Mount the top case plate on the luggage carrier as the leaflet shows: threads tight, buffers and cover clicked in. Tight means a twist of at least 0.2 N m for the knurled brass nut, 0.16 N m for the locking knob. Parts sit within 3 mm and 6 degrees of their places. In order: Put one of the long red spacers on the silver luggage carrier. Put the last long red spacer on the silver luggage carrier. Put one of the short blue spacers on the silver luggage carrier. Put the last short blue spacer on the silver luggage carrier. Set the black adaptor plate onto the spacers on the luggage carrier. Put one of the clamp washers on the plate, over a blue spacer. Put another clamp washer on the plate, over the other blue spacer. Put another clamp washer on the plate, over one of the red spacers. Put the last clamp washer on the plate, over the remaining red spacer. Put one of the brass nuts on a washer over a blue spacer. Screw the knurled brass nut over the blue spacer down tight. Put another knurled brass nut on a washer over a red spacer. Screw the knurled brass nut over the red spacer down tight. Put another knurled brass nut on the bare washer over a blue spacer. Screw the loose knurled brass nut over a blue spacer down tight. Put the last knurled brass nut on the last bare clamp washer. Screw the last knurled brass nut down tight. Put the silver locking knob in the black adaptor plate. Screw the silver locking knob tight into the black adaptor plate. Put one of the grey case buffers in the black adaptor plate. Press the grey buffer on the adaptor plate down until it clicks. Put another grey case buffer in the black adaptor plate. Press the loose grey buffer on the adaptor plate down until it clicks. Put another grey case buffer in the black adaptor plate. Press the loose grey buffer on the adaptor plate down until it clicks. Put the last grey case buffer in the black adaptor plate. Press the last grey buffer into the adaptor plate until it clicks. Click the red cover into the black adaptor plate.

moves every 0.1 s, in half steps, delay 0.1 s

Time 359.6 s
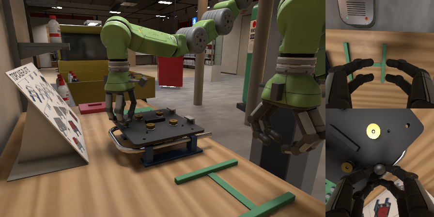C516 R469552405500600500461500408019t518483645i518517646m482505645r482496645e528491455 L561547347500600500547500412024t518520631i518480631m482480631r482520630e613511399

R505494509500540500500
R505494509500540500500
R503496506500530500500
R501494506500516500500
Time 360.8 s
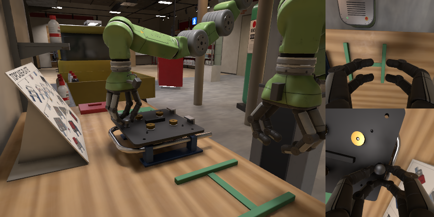C516 R471552406500600500427500432019t517483646i518517646m482505645r482496645e530494457 L561547347500600500547500412024t518520631i518480631m482480631r482520630e613511399

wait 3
Rt501525487i499462478m500467477r500533476
Rt500509497i500486495m500487494r500513494
Rt500499500i500500501m500500501r500500501
Rt500499500i500501500m500501500r500499500
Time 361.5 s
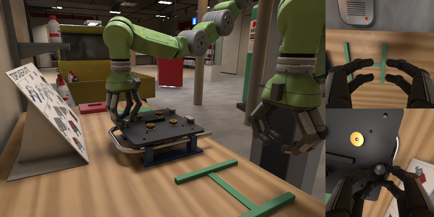C516 R471552406500600500426500433020t517482646i518518647m482506645r482495645e530494456 L561547347500600500547500412024t518520631i518480631m482480631r482520630e613511399

Rt500499499i500502499m500501499r500499499
Rt500499499i500502499m500501499r500499499
Rt501495500i500505500m500507500r500493500
Rt501493501i500505500m500513501r500487501
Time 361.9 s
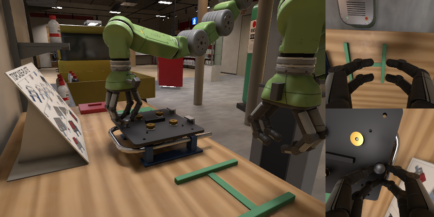C516 R470552407500600500425500433025t517479646i518520646m482508645r482493645e530494457 L561547347500600500547500412024t518520631i518480631m482480631r482520630e613511399

Rt501495501i500503500m500513501r500486501
Rt501499501i500499500r500489501
R502494504t500502500i500499500
R501472506t500504500i500499500m500502500
